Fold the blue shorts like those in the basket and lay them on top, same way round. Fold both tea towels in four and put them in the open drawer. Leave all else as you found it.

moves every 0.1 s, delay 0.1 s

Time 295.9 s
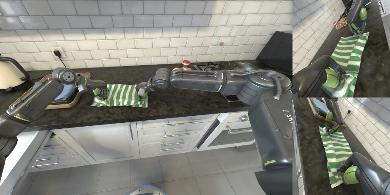C543 R494607358496600504430494571000t517543623i521552626m504552626r488547622l473549609e584550312 L439606363504600504433505426000t517462624i521448626m506451625r487453622l472451610e388578279 E495542

R500504501 L500504500
hold
hold
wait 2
R502499499t502527486i498480491m500492494r500503500l499502501 L500499499t502471486i498520491m499507496r500497500l500498500
R503499498t500509495i499495497m500503498r500507500l498507501 L499499498t500490495i499503497m498494499r499489501l497489501
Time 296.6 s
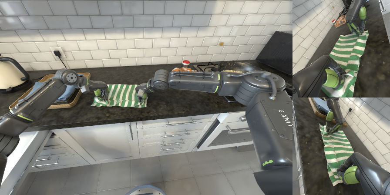C543 R494609359497600503430496571000t517543623i521552626m504552626r488547622l473549609e583551312 L438609364502600503432504426000t516461624i521448626m506451625r487453622l472451610e389579280 E495542

Rt499486500i500513499m500517500r499517501l498518501 L498499497t499514500i500484500m498477500r499478502l498478501
R502499498t499478501i500517499m500519500r500519500l500520500 L498499496t499523501i500476499m499472502r500478500l500477500
R502499497t499475502i500518498m500514499 L499499496t499525501i500476499m500480500r501486499
R502499497t499487501i500510499m500506499r501509499l501508499 L499499497t500513500i500488499r501492498l501492499
R502499497t500497501i500503500r500506500l501505499 L499499497t500504500i500497500m500498499r500494499l502494499
